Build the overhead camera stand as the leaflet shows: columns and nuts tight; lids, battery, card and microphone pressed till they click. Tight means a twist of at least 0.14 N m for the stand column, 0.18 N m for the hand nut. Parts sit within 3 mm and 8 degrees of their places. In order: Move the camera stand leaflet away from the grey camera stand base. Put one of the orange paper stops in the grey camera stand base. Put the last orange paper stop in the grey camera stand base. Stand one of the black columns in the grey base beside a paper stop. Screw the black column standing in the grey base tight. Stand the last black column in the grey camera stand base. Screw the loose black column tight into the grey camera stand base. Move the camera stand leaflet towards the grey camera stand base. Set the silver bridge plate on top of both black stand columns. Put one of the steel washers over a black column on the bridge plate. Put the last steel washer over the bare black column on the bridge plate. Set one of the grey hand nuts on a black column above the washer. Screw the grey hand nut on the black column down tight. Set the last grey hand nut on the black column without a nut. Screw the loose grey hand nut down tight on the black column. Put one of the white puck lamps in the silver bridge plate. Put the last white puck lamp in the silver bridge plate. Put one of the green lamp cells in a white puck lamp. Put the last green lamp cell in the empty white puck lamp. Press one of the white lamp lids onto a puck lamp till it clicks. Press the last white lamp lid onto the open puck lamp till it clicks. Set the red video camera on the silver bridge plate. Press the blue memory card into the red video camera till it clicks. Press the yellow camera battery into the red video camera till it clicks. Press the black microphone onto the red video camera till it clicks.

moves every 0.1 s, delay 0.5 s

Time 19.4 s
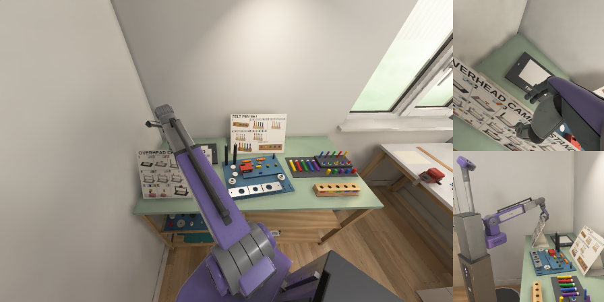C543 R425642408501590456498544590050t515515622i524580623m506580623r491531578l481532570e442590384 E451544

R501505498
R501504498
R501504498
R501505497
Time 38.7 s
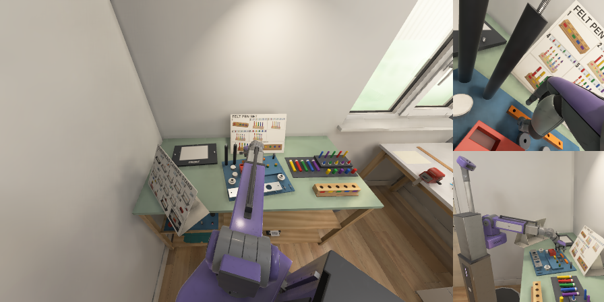C544 R539700441500600500485500599013t515526622i515570623m507537586r491532578l482532570e541645390 E451544

hold
R499499499
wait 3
R500508500
R499515500
R499517500
R499513499
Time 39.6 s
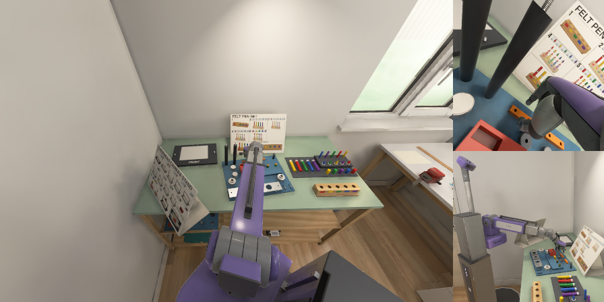C544 R539700440500600500484500599013t515526622i515570623m507537586r491532578l482532570e541645390 E451544

R500508499
hold
hold
hold
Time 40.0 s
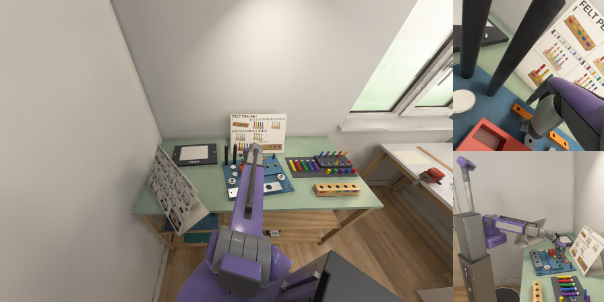C544 R539704441500600500484500599013t515526622i515570623m507537586r491532578l482532570e541648390 E451544

Rt500504500i500495500
Rt500505500i501494499
Rt500505500i501495499
Rt499504500
Rt499504500i499502500
Rt500504500
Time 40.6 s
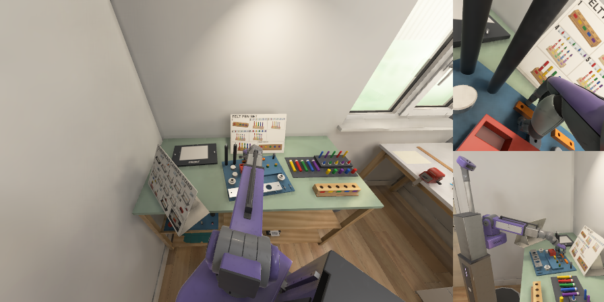C544 R539707440500600500484500599013t515526622i515570623m507537586r491532578l482532570e541651390 E451544

Rt500504500
Rt500504500i500502501
Rt500504500i500503501
Rt500504500i500505500
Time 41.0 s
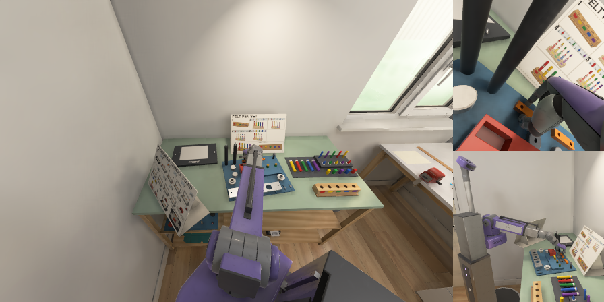C544 R539707440500600500484500599004t515531622i516564622m507537586r491532578l482532570e541651390 E451544

Rt500504500
Rt500504500
Rt500504500
Rt500504500
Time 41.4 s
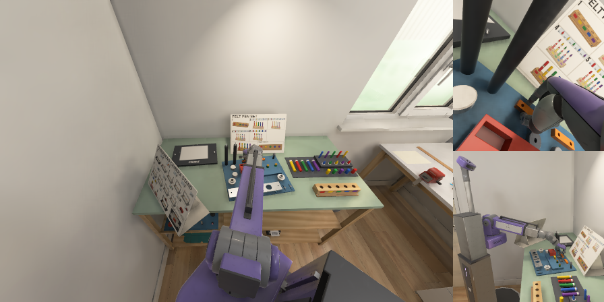C544 R539707440500600500484500599001t515536622i515566623m507537587r491532578l482532570e541651390 E451544

Rt501505498i501490499m500499499
Rt501511494i502483497m500498496r500499496l501500497
Rt502517492i503479496l502499496
Rt502518491i502483496m500498496r500499496
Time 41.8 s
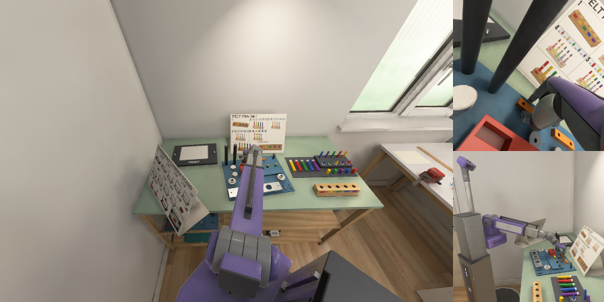C544 R539707440500600500484500599000t515540622i515571623m506537587r491532578l482532570e541651390 E451544

Rt502518492m500498496r500499496l502500496
Rt502517493m500498496r500499496l501499496
Ri502485497m500498496r500499496l501499496
Rm500499496r500499496l501499496
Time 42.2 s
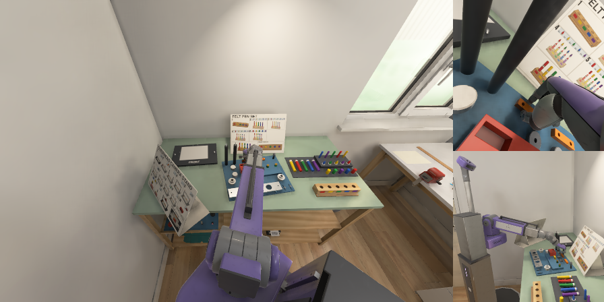C544 R539707440500600500484500599000t515540622i516566623m506537585r491531576l482532568e541651390 E451544

Rm500499496r500499496
R499498500m500499496r500499496l500500498
R499490500500499500500m501499496r500499496l500501498
R499479500500497500500m501499496r500500496
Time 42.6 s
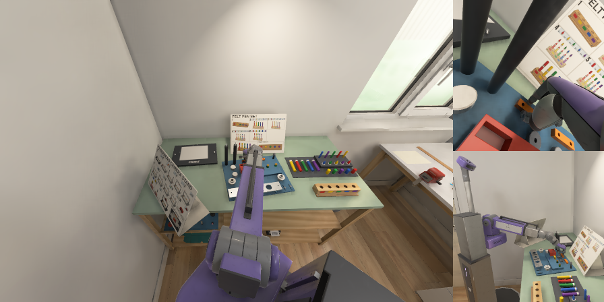C544 R539707440500600500484500599000t515539622i515565623m506535582r492530572l483530563e541651390 E451544

R496467503500492500500m500499496r500500496l500501499
R492459508500487500500m500499496
R483459517500483500500m500499496r500500497
R474465526500482500500
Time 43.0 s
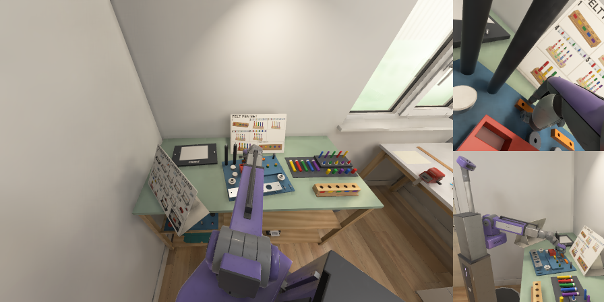C544 R539707440500600500484500599000t515539622i515565623m506534578r492529568l483530559e541651390 E451544

R466476534500482501500
R461487537500483501500
R456495533500484501500
R452498526500484500500
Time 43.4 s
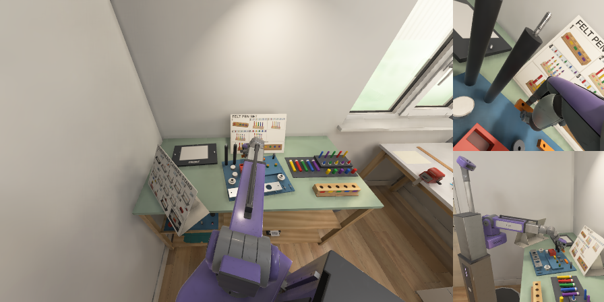C544 R536693443500600500471500596000t515539622i515565623m507533573r492528565l483531557e542641392 E451544

R447499519500484500500
R444499513500484501500
R444499507501485501500
R443499502501484501500
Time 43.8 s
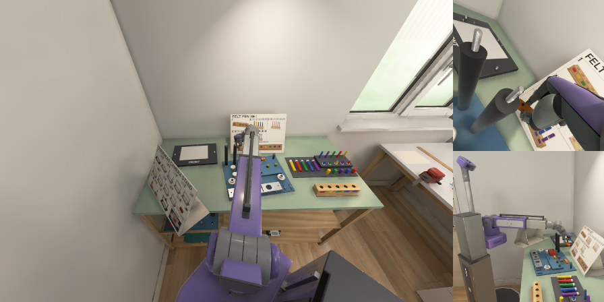C544 R522684457500600500448500585000t515539622i515565623m507532571r492528564l483531557e537633408 E451544

R444499499500485501500
R443499497500485501500
R443499496500485501500
R443498494500485500500
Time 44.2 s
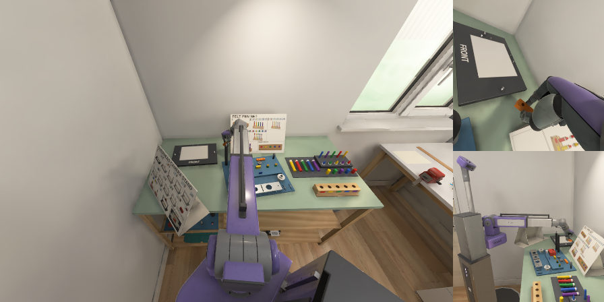C544 R501684464500600499430501572000t515539622i515565623m507532571r492528564l483531557e523632421 E451544

R444498493500485500500
R445499492500486501500
R445499491500486501500
R444499491500486501500
